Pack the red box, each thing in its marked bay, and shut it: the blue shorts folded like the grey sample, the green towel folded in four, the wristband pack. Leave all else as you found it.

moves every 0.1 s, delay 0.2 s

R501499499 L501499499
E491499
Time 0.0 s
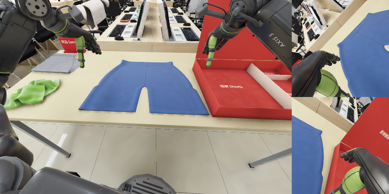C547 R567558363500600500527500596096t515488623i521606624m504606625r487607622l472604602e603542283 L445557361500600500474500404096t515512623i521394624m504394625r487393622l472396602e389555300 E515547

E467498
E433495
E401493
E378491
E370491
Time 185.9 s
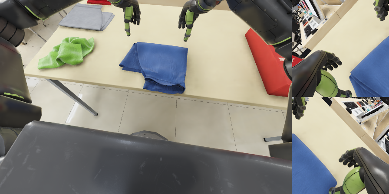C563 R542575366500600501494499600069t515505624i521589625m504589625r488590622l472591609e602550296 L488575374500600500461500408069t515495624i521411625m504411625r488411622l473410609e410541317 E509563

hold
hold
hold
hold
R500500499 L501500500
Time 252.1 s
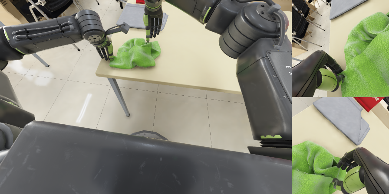C563 R506587374497596472512529595030t515526624i521570625m504572625r487571622l472574610e559541310 L461602355503599490523489403000t514455622i516442625m504442625r487447621l472446609e394552305 E509563

R500508497495501500500t499496502i500502501m500500501
R500509495495501500500t500506499i500496500m500498500r500498500l500498500
R500509493495501501500t500497501i500501500m500499500
R500509492496501501500t500506498i500496499m500497499r500495500l500495500
R500510491t499494501i500501500m500498500r500499500l500499500
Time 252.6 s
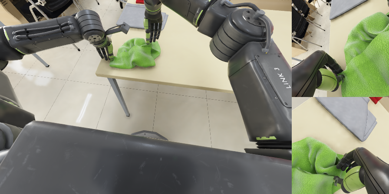C563 R506591373495593463513538592021t515532623i521566625m504569625r487568622l472570610e555543310 L461602355503599490523489403000t514455622i516442625m504442625r487447621l472446609e394552305 E509563

R500510491499500500500i500501501e507503500
R500509492t500494502r500502500
R499507493
R500506495
R500504496
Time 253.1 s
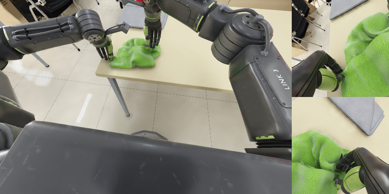C563 R505597369494591458514542590021t515529624i521565625m504566625r487566622l472568610e557546310 L461602355503599490523489403000t514455622i516442625m504442625r487447621l472446609e394551305 E509563

hold
hold
hold
Rt500504499i500498499r500494500l500494500
R501500500t500508498i500496499m500499500
Rt500503499i500498499m500500501
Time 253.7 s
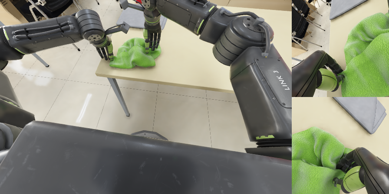C563 R505599367494591458514542590022t515528624i521565626m504566625r487566622l472568610e559547310 L461602355503599490523489403000t514455622i516442625m504442625r487447621l472446609e394551305 E509563

Rt501510497i500495499m500498499
Rt502518494i499491497m500496498
Rt502522492i499489497m500495498
Rt503523489i499487495m500494498r500499500
R501499500t502518491m500495499r500498500l500499500
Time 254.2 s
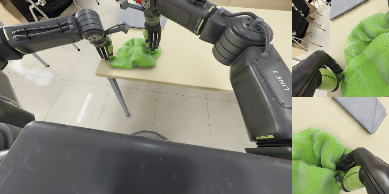C563 R505599367494591458514542590010t516537622i521561624m504564624r487561622l472562610e559547310 L461602355503599490523489403000t514455622i516442625m504442625r487447621l472446609e394551305 E509563

Rt503520490i500485495m500495499r500498500l500498500
R500499500m500495499r500498500l500498500
Rt503521489i500483494m500494498r500498500l500497500
Rt503521489i499482493m500494498r500497500l500497500
Rt503521489m501494498
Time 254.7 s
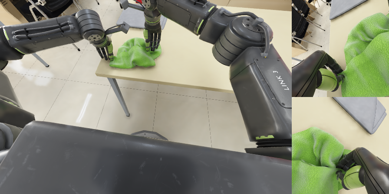C563 R505599368494591458514542590000t516546620i521559624m504559623r487558622l472560610e558547310 L461602355503599490523489403000t514455622i516442625m504442625r487447621l472446609e394551305 E509563

Rt503522488i498481493m501494498r500498500
Rt503523487i497480492m501493497r500498500l500499500
Ri497480492l500498500
Rt503524487i498480492m500493497
Rr500499500
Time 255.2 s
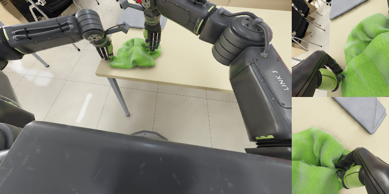C563 R505599368494591458514542590000t515547620i520559625m504556623r487554622l472557610e558547310 L461602355503599490523489403000t514455622i516442625m504442625r487447621l472446609e394551305 E509563

Ri499479491
Ri498478491m501492497r500499500l500499500
Rt504524486
hold
Rr500499500
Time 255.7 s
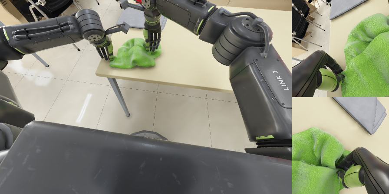C563 R505599368494591458514542590000t514548620i518559625m504556624r487553622l472555610e558547310 L461602355503599490523489403000t514455622i516442625m504442625r487447621l472446609e394551305 E509563

Rt505525486
Rm501492497
R501498499
R502496498501500500500i502477491l500499500 L500500498500502500500
R503492497503500500500 L500496498500504500500
R505488496504499500500i499477490r500499500 L501489499501505500500m500510496
R507483494505498500500t503525486m500491496l501499500 L502481500502507500500
R508480492506497499500i491482492m500490496r500498500 L502476500502509501500e496489497
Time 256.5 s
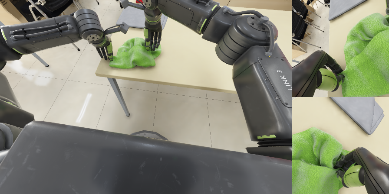C563 R506598367494591460514541590000t517549621i527557626m504556625r487552622l472554610e560546310 L460602355502599489520489403000t514455622i516441625m504442625r487447621l472446609e393551304 E509563

R509477492507497499500t503524486r500499500 L502474501502511500500r500501500e496487495
R510476492507498500500i493480491l500499500 L502473501502511500500
R510476491506498500500i497479490 L503473501502511500500
R511475491507497499500 L503473501502511500500
R511475491507497499500t505524486 L503473501503510500500
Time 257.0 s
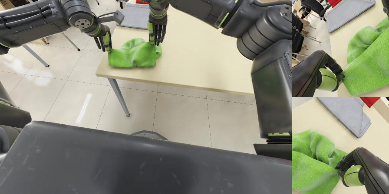C563 R510587364496596472510529595000t514550620i523556626m503556625r487550622l473553610e571541308 L461589356500600493501493400000t514455622i516441625m504443625r487448621l472446609e391547303 E509563

R511474491507498500500 L503472501504508500500
R511473490507499500500 L504471501504505499500t505471484
R512472490507499499500e515483492 L506471502504504499500
R512472489507500499500 L509471501503504499500i504522491l500501500
R513471488507500500500 L510471501504503500500m501510495
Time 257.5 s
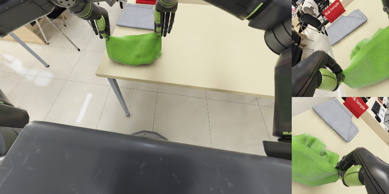C563 R516573360499599485506515599000t514550620i523556626m503556625r487550622l473552610e581534305 L463574357500600499486499401000t515454622i516441625m504442625r487448621l472446609e390543301 E509563

R513471488507499500500 L511471501504503500500
R514470489507499500500t505524485 L512470501504503499500
R514470489507500500500 L512470501504503499500e508487505
R514470490507500499500 L513470500504503499500e508487505
R513470490507499499500 L513470499504503499500e509487505
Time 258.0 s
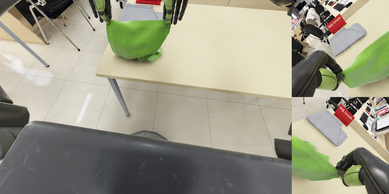C563 R522558355499600498506502600000t514550620i523556626m503556625r487550622l473552610e589527300 L468559358502600506480506402000t515454622i516441626m504442625r487448621l472446609e394538304 E509563

R514470491507499500500 L513470498504503499500
R515470493507500500500 L513470497505503499500
R515471494507500500500e511487487 L512470497505501499500
R514471494507500500500 L512471497505500499500
R514471494506501499500 L512471497505500499500
